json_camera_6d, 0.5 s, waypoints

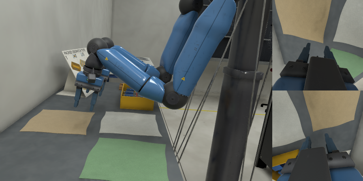R -199 5 1059, -28 93 24, -96 -27 -7, 50. L -199 57 855, -27 93 24, 96 26 7, 50. Base. Camera 1193, 7 -97 -25
{"right": {"position": [-0.199, 0.005, 1.059], "rotation": [0.001, 0.249, -0.968, -0.961, -0.267, -0.070], "gripper": 0.050}, "left": {"position": [-0.199, 0.057, 0.855], "rotation": [-0.004, -0.249, 0.968, 0.963, 0.260, 0.071], "gripper": 0.050}, "base": [0.000, 0.000, 0.000]}

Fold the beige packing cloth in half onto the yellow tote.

{"right": {"position": [-0.314, 0.058, 1.058], "rotation": [0.036, 0.246, -0.969, -0.995, -0.084, -0.058], "gripper": 0.050}, "left": {"position": [-0.309, 0.105, 0.873], "rotation": [-0.031, -0.252, 0.967, 0.995, 0.080, 0.052], "gripper": 0.050}, "base": [0.000, 0.000, 0.000]}
